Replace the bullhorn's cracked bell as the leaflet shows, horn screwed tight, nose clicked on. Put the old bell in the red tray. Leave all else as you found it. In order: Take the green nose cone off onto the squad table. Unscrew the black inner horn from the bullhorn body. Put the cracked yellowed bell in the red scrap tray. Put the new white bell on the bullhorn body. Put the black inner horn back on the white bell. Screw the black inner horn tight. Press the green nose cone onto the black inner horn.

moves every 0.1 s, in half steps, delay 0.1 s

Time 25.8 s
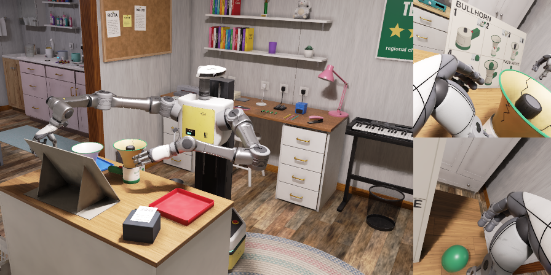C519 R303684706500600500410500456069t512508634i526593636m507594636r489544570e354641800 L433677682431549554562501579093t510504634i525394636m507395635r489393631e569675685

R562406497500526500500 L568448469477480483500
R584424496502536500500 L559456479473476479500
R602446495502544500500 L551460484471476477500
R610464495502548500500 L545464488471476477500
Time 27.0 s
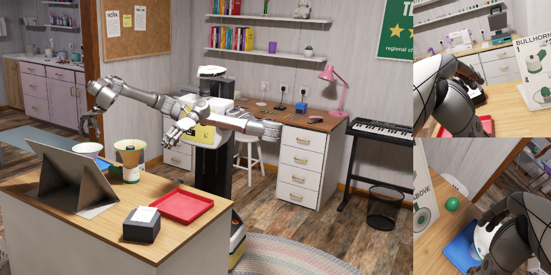C519 R364659702500600500411500546069t512508634i526593636m507593636r489544571e375614778 L465654668455588483528532591092t510503634i525394636m507395635r489393631e581642687

R618494496502552500500e601442441 L536470492471484473500
R618492496502552500500e603452445 L536472492473484473500
R616494495500552498500e603462449 L530476493477486475500
R612496497500552498500e598472455 L526480495479490479500
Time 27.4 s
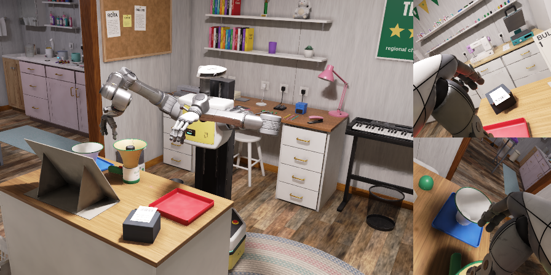C519 R392658700500600500437500578069t512508634i526593636m507593636r489544571e398599765 L474647664476589460525545586092t510503634i525394636m507395635r489393631e579633688

R600496497500546498500e588480462 L518486497485494485500
R586498498500538498500e572488469 L512490499490496490500
R564500499500528498500e553496476
R540502502500518498500e535500484 L500500504498498498500
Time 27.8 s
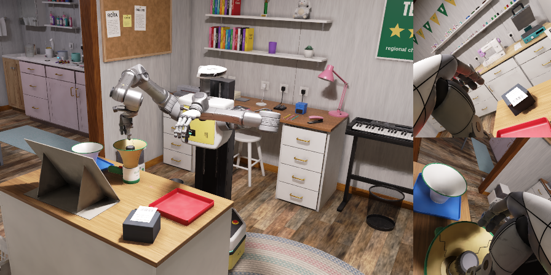C519 R409657699499600500460500591069t512508634i526593636m507593636r489544571e411596760 L478644663485587453526550583092t510503634i525394636m507395635r489393631e578631688

R520502503500510498500 L498500504
hold
hold
hold
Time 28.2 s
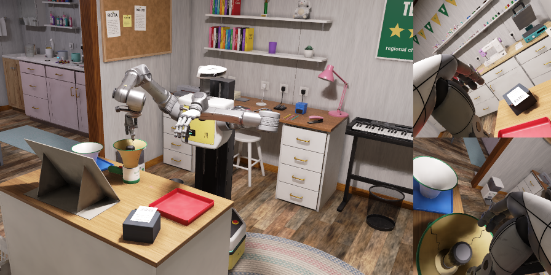C519 R412657699500600500465500594069t512508634i526593636m507593636r489544571e415595759 L478644663485587452525550583092t510503634i525394636m507395635r489393631e578630688

hold
hold
R496504504
R496504506
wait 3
